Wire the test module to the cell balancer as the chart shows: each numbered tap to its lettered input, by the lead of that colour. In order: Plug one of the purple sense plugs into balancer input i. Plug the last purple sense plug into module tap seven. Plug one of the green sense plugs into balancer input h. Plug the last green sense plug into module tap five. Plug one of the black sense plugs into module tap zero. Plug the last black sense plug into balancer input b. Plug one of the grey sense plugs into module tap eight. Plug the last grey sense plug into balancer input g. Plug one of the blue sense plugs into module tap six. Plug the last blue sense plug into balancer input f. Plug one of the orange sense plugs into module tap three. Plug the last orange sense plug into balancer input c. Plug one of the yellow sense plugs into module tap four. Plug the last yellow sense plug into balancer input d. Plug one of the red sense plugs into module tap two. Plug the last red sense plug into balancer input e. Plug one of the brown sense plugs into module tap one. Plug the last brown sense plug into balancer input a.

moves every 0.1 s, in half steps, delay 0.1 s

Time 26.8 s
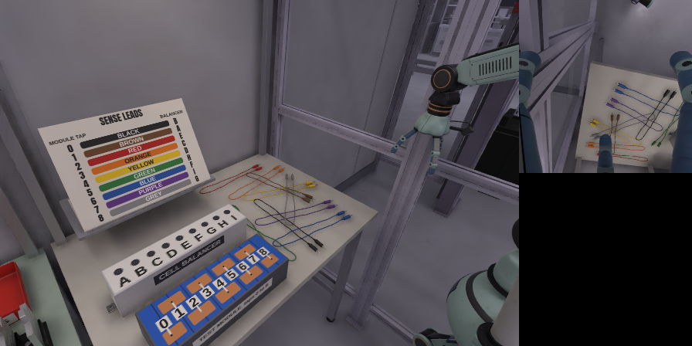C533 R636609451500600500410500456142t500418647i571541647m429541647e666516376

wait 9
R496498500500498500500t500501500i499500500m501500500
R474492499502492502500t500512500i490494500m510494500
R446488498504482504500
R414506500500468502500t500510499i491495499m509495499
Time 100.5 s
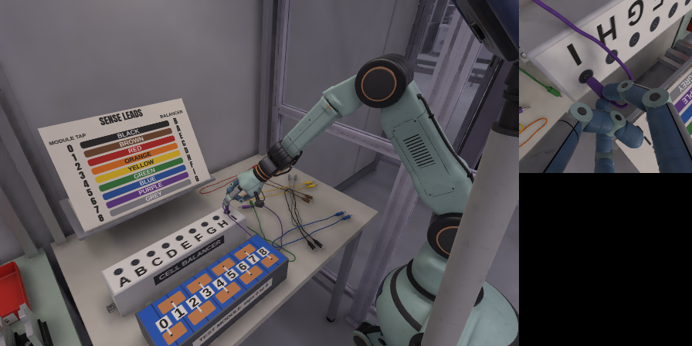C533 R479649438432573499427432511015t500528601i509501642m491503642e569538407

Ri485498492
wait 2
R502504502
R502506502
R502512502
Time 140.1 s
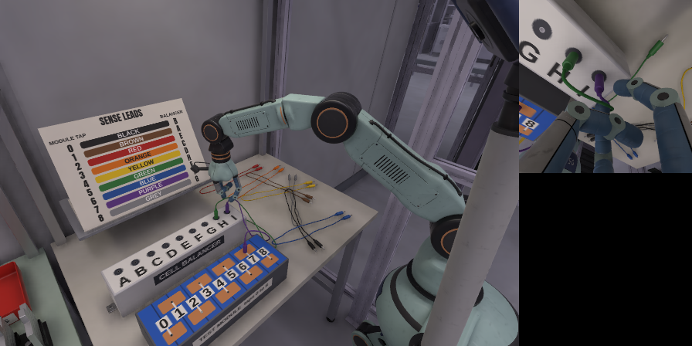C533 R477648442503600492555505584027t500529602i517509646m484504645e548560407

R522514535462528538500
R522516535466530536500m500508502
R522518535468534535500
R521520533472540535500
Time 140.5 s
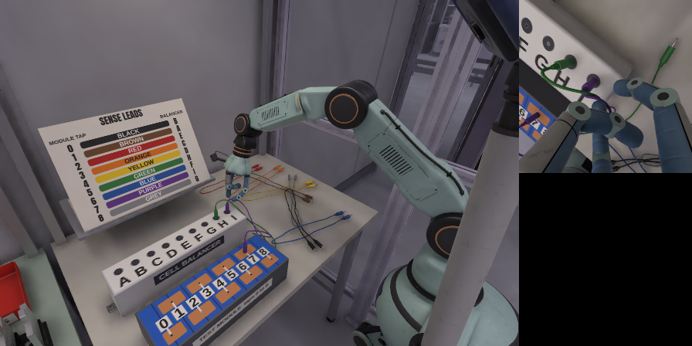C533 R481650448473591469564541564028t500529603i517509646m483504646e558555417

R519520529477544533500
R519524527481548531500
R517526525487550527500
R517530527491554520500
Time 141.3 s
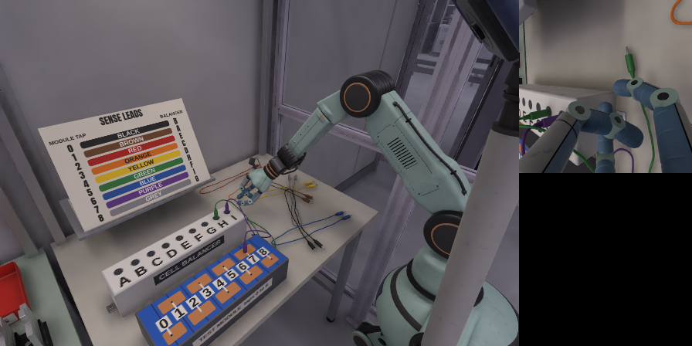C533 R486663460428569498569572501029t500529602i517509646m484509647e568551423

R498560510502528492500
R494536504500514494500
hold
hold
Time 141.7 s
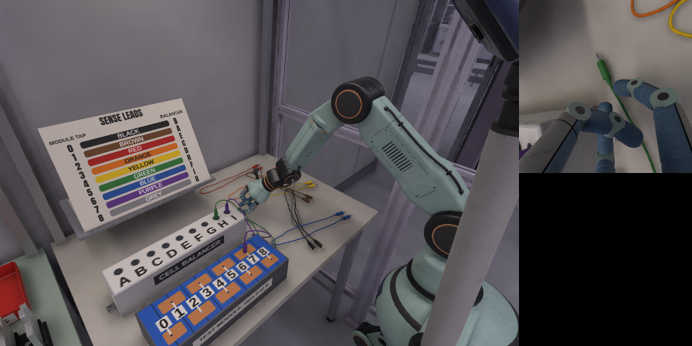C533 R486673463432572511571569488028t500529603i517509646m484509647e563555423

hold
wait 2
R500500500i503502500m497502500
hold
Rm497502500
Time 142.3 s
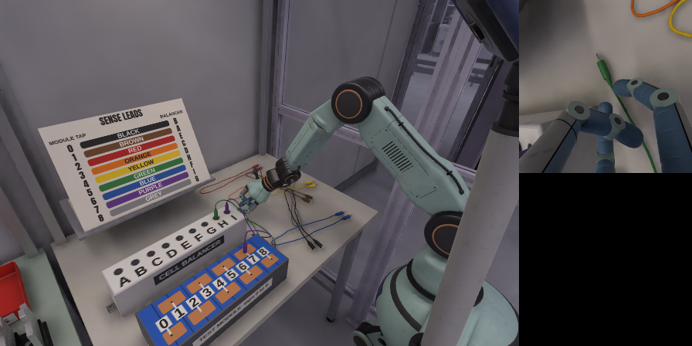C533 R486673463432572511571569488029t500529603i517509646m483510647e563555423

hold
hold
hold
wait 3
R488502503500498500500
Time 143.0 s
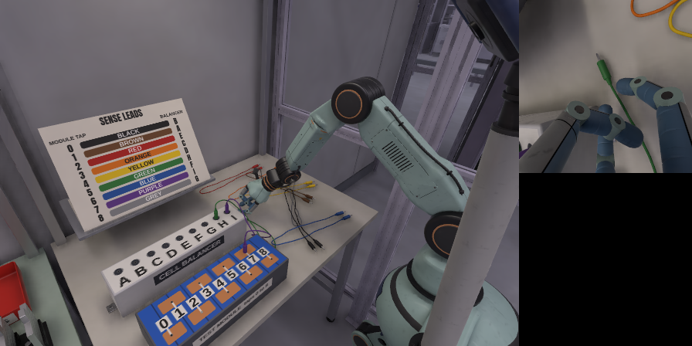C533 R486673463432572511571569488034t500529603i520511646m480511647e563555423

R476506505
R466510507502496502500
R460516508502494502500
R462524508500492500500
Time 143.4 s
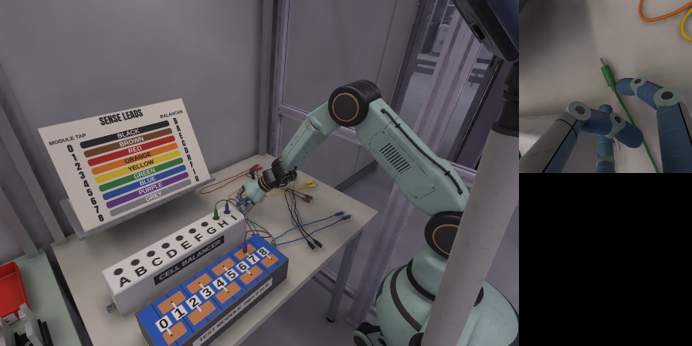C533 R482674464431572510571570490034t500529602i520511646m480511647e561558424

R468530507500492500500
R480528505
R488522503500496502500
R496512500
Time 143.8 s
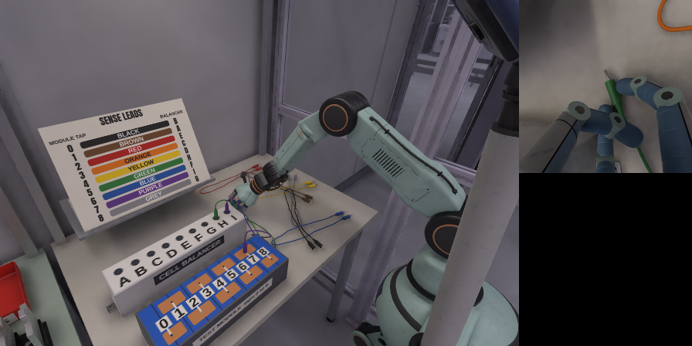C533 R475680465431572507572569493033t500529603i520511646m480511647e557565426

R500506502i500501501
Ri501503501m499503501
Ri501505502m499505502
Ri491499501m509499501
Ri488496497m512496497
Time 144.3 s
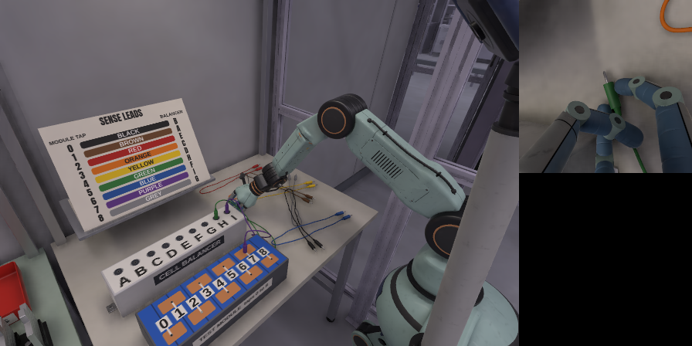C533 R475681465430571506571570494032t500529602i519510646m480510646e557567427

Ri490496497
Ri497500499m504501499
Ri497502500m503503500
R500500500
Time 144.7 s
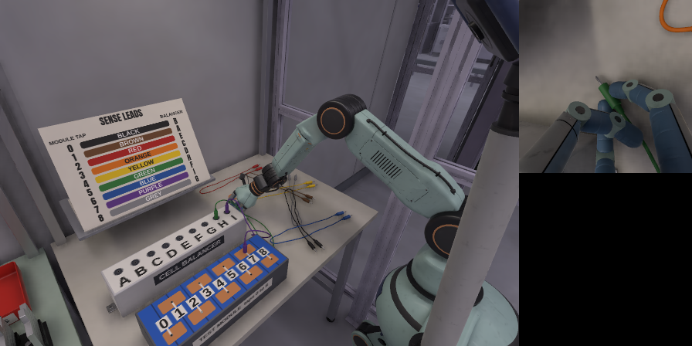C533 R475681465430571506571570494022t500529603i513506646m488507645e557567427

Ri497501500m503502500
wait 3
R500500500
hold
R500500500
hold
hold
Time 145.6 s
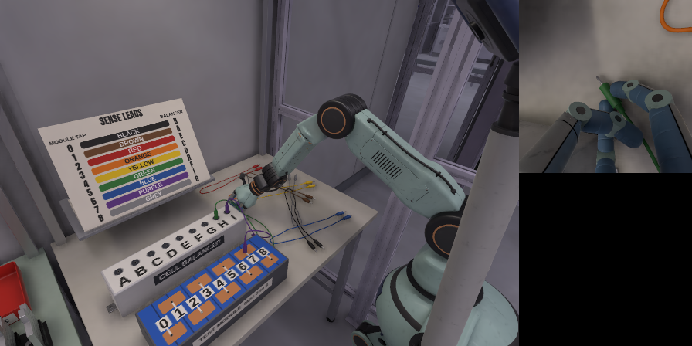C533 R475681465430571506571570494023t500529602i513508647m487508646e557567426

Ri485491491m514491491
hold
Ri486493492m513492492
Ri488500495m512498495
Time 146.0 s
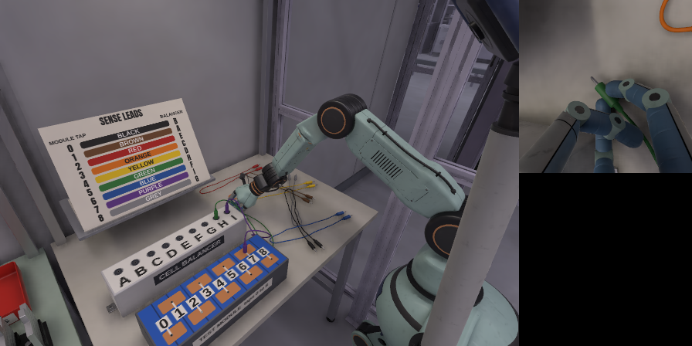C533 R475681465430571506571570494019t500529602i512501645m488503644e557567427

Rm512500495
Rt500499499
Rt500499498
hold
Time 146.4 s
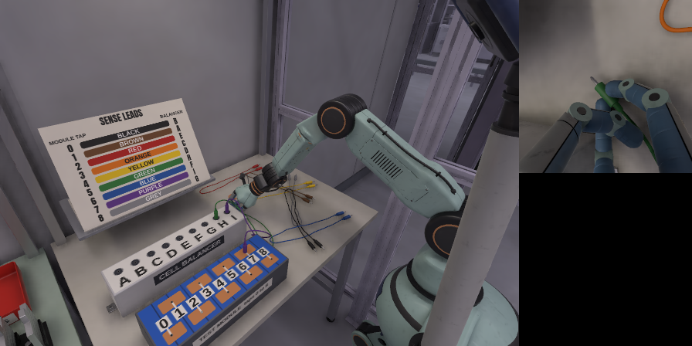C533 R475681465430571506571570494019t500528601i512502645m489504645e557567427

hold
R506468502502502502500
R514434505
R526404503504498504500
R534390497506492506500
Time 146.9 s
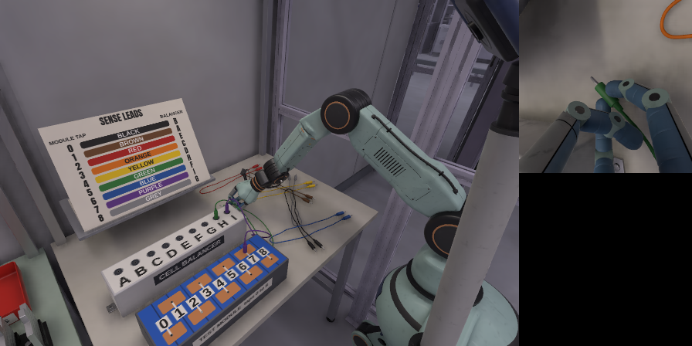C533 R476674466430571508570571494018t500528601i512502645m489504645e559561425

R539384486504482504500
R541384476504474500500
R542386464504468496500
R540390452506462492500
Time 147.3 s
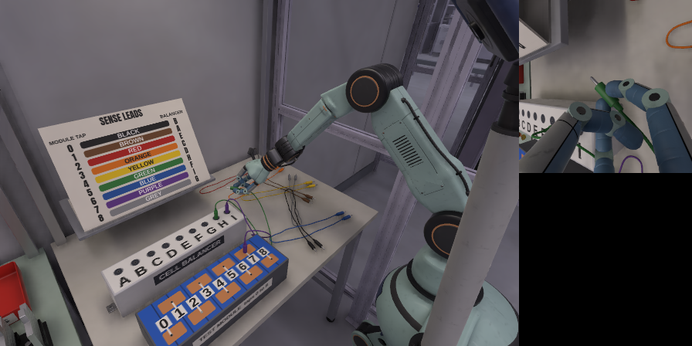C533 R484649463427569502569573505018t500528601i512502645m489504645e571544418

R533398438509458486500
R527404427511454479500
R516416413515450471500
R506430404520448465500
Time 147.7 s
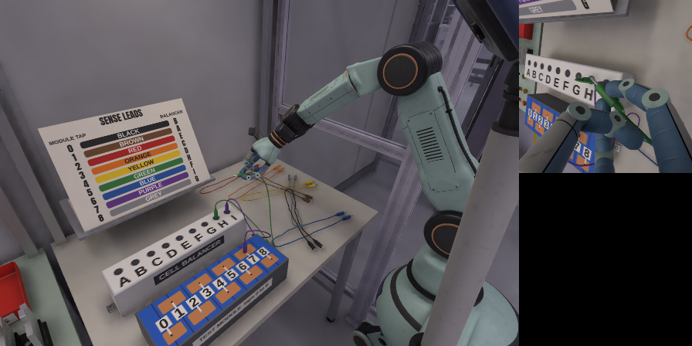C533 R492627450436575487570565531018t500528601i512502645m489504645e582531407

R496450402524452463500
R488464402526454463500
R480480401530456463500
R476492403532460465500
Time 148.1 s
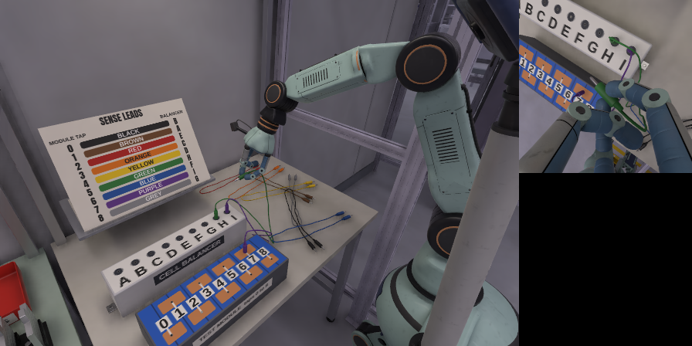C533 R493616429464592483566538565018t500528601i512502645m489504645e583526396

R472504405537464466500
R470516407541466466500
R470528411543470470500
R472538413545470472500
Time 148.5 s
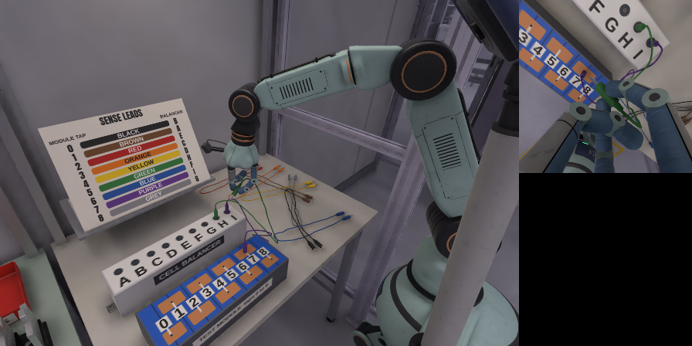C533 R488616409491600504550501587018t500528601i512502645m489504645e574529387

R476546419547472476500
R479556425549474478500
R483564433549476482500
R485576439549476484500
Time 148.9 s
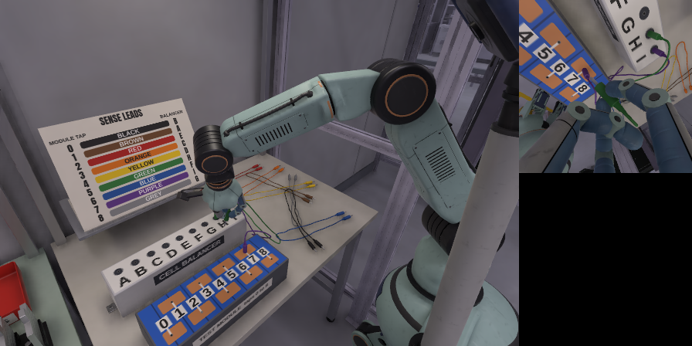C533 R483626393506592538528462588018t500528601i512502645m489504645e559537375

R490584450549476484500
R494588460545478486500
R499580474534484489500
R501566488522490491500
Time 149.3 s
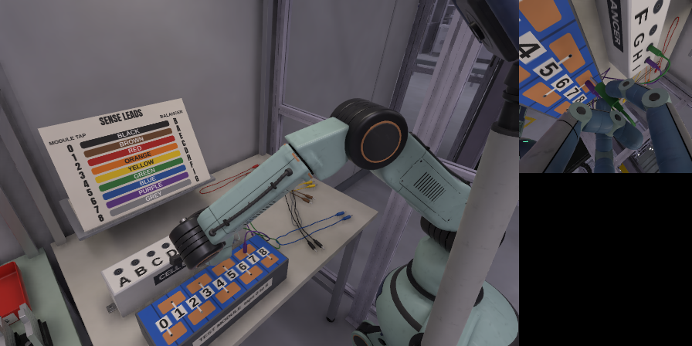C533 R480643382507571570507430571018t500528601i512502645m489504645e545551360

R500540496
R500512500502498500500
hold
R502500500500500500500
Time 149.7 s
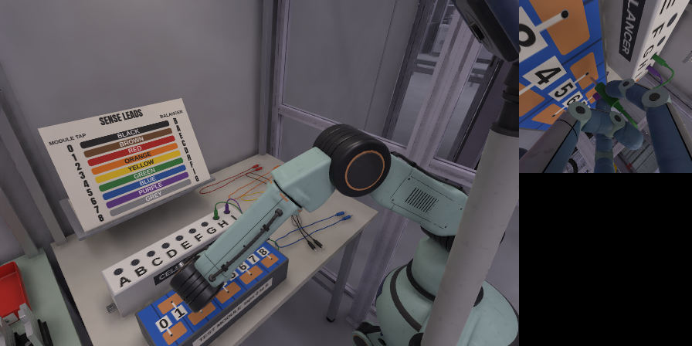C533 R480652381506564577500423564018t500528601i512502645m489504645e541559355

hold
hold
hold
hold
R500504502502500500500
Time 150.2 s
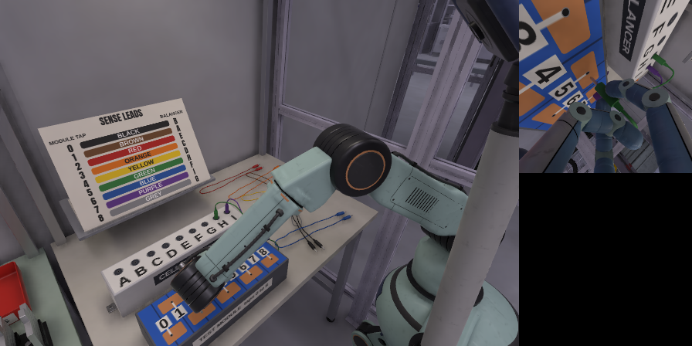C533 R480652381506564577500423564018t500528601i512502645m489504645e541559355

R500506502504502500500
R500508502
R500508500
R500510500
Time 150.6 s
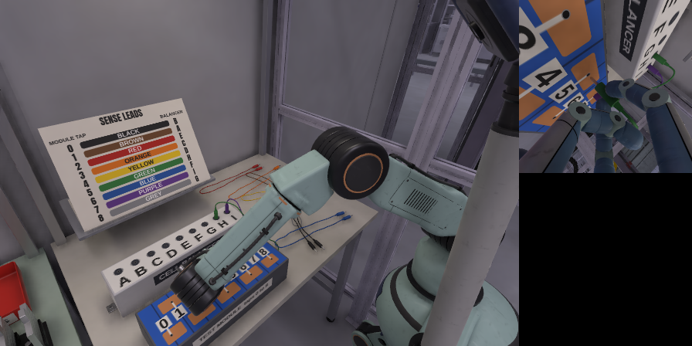C533 R480653381507562578501422563018t500528601i512502645m489504645e540560355

R500512500
R500514500
R500514500
R500516500
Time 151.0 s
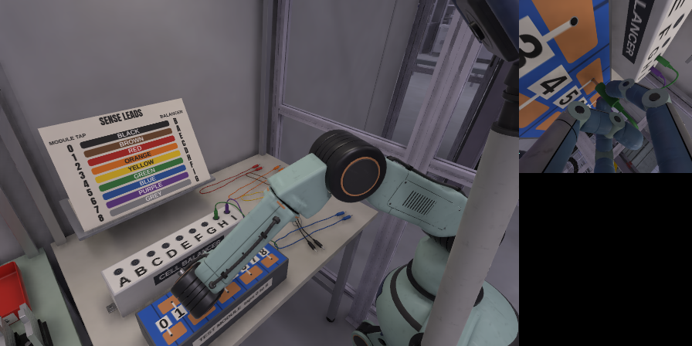C533 R480655381507562578501422562018t500528601i512502645m489504645e539561355

R500520500
R500518500
R500516500
R500514500
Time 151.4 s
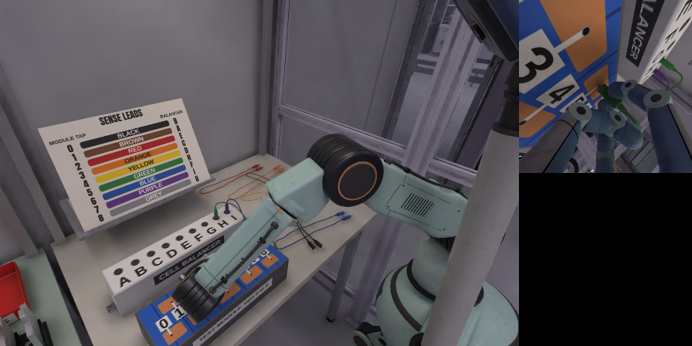C533 R480658381507562578501422562020t500528601i511506646m489506645e538563354

hold
R500500504
R500492504
R500492504
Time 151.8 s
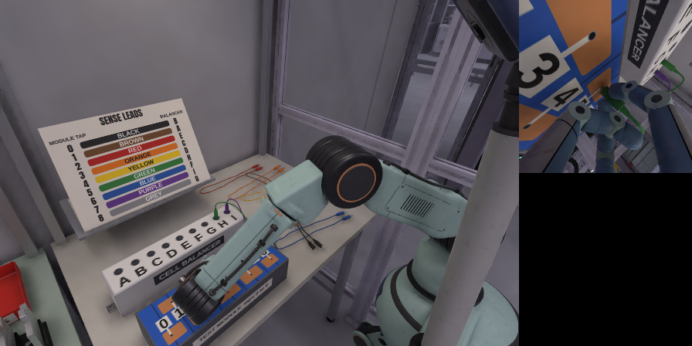C533 R480659381507562578501422562019t500528601i511506646m489505645e538564354

hold
hold
hold
Rt500500498i507504499m493504499
Rt500500499
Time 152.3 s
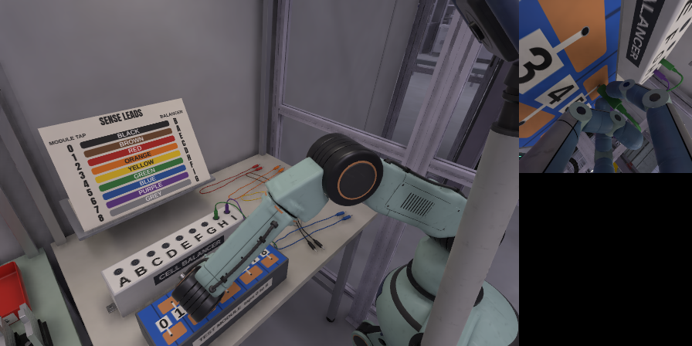C533 R480658381507562578501422563018t500528601i511503645m489502644e538563355

hold
Ri506504501m492505501
Rt500500501i501503502m498504502
Rt500500502i499502502m501503503
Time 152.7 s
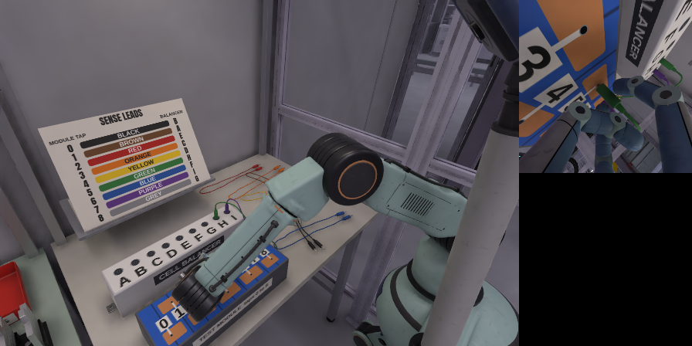C533 R480658381507562578501422562030t500528600i519508645m481507644e538563355

hold
Rt500501502
Ri499500500
Rm501500500
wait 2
R500492500
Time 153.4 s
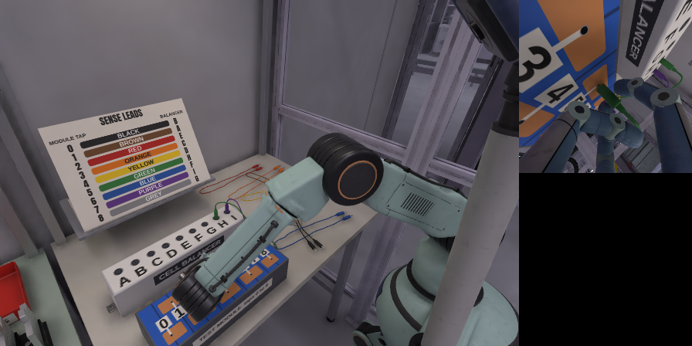C533 R480658381507562578501422562029t500529602i517509646m483510646e538563355

R500484500
R500480500
R500480500
R500488500
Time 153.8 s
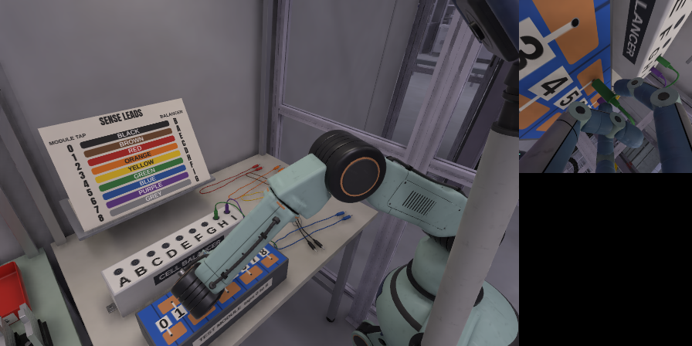C533 R480655381507562578501422563029t500529602i517509646m483510646e539561355

hold
hold
Ri488494496m511494496
Ri485492492m515492492
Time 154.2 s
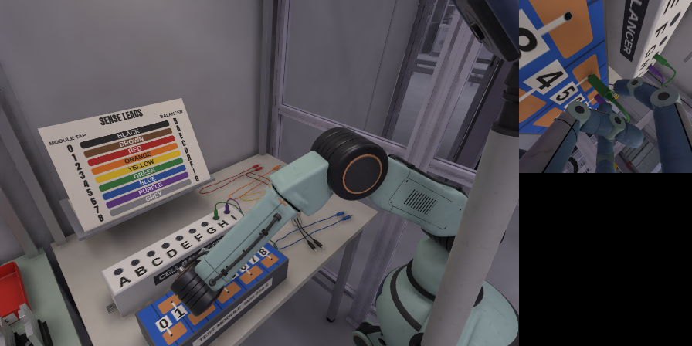C533 R480653381507562578501422563029t500529603i517509646m483509646e540560355

Ri485492492m515492492
Ri486492490m514492490
Ri486493490m514493490
Ri486494490m514495490
